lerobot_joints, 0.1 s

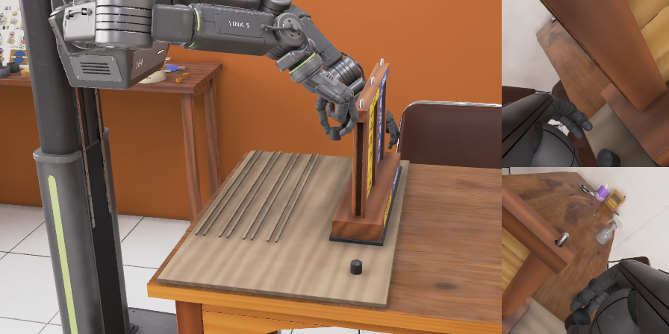R joints 109 49 -115 101 67 -54 62, 600 -218 1035, 1 0 -100, 100 1 1, 13, tips 12 24 105, 21 47 106, 5 52 105, -8 35 48, -18 34 44. L joints 79 45 -111 78 50 -35 63, 622 270 831, -1 0 -100, -100 -1 1, 46, tips 12 -10 105, 20 -68 105, 5 -69 105, -8 -34 56, -18 -33 50. Torso joints 751. Base. Camera 828 -1475 1479, -28 88 -38, 96 29 -3
{"right_j1.pos": 109.0, "right_j2.pos": 48.7, "right_j3.pos": -115.5, "right_j4.pos": 100.6, "right_j5.pos": 66.6, "right_j6.pos": -54.5, "right_j7.pos": 62.1, "right_grip.pos": 16, "right_thumb_x.pos": 11.9, "right_thumb_y.pos": 24.0, "right_thumb_z.pos": 104.6, "right_index_x.pos": 21.4, "right_index_y.pos": 47.3, "right_index_z.pos": 106.2, "right_middle_x.pos": 5.2, "right_middle_y.pos": 51.7, "right_middle_z.pos": 104.9, "right_ring_x.pos": -8.0, "right_ring_y.pos": 34.8, "right_ring_z.pos": 47.9, "right_little_x.pos": -17.8, "right_little_y.pos": 34.3, "right_little_z.pos": 43.8, "left_j1.pos": 78.7, "left_j2.pos": 44.5, "left_j3.pos": -110.6, "left_j4.pos": 78.2, "left_j5.pos": 49.6, "left_j6.pos": -35.4, "left_j7.pos": 62.6, "left_grip.pos": 58, "left_thumb_x.pos": 12.3, "left_thumb_y.pos": -9.5, "left_thumb_z.pos": 104.6, "left_index_x.pos": 20.0, "left_index_y.pos": -68.5, "left_index_z.pos": 105.4, "left_middle_x.pos": 5.2, "left_middle_y.pos": -68.5, "left_middle_z.pos": 104.9, "left_ring_x.pos": -8.2, "left_ring_y.pos": -33.8, "left_ring_z.pos": 55.6, "left_little_x.pos": -18.0, "left_little_y.pos": -32.9, "left_little_z.pos": 49.6, "t1.pos": 751.5, "forward.pos": 0.0, "left.pos": 0.0, "turn_left.pos": 0.0}

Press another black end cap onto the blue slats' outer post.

{"right_j1.pos": 113.8, "right_j2.pos": 44.2, "right_j3.pos": -111.8, "right_j4.pos": 104.0, "right_j5.pos": 70.9, "right_j6.pos": -62.5, "right_j7.pos": 66.1, "right_grip.pos": 0, "right_thumb_x.pos": 15.4, "right_thumb_y.pos": 42.6, "right_thumb_z.pos": 98.7, "right_index_x.pos": 17.8, "right_index_y.pos": 36.6, "right_index_z.pos": 101.7, "right_middle_x.pos": 4.9, "right_middle_y.pos": 44.0, "right_middle_z.pos": 101.8, "right_ring_x.pos": -9.0, "right_ring_y.pos": 35.8, "right_ring_z.pos": 46.9, "right_little_x.pos": -17.8, "right_little_y.pos": 35.3, "right_little_z.pos": 42.8, "left_j1.pos": 78.7, "left_j2.pos": 44.6, "left_j3.pos": -110.6, "left_j4.pos": 78.3, "left_j5.pos": 49.6, "left_j6.pos": -35.5, "left_j7.pos": 62.6, "left_grip.pos": 58, "left_thumb_x.pos": 12.3, "left_thumb_y.pos": -9.0, "left_thumb_z.pos": 104.6, "left_index_x.pos": 19.9, "left_index_y.pos": -68.9, "left_index_z.pos": 105.4, "left_middle_x.pos": 5.2, "left_middle_y.pos": -67.8, "left_middle_z.pos": 104.9, "left_ring_x.pos": -8.3, "left_ring_y.pos": -33.6, "left_ring_z.pos": 55.2, "left_little_x.pos": -17.5, "left_little_y.pos": -33.0, "left_little_z.pos": 49.1, "t1.pos": 751.3, "forward.pos": 0.0, "left.pos": 0.0, "turn_left.pos": 0.0}
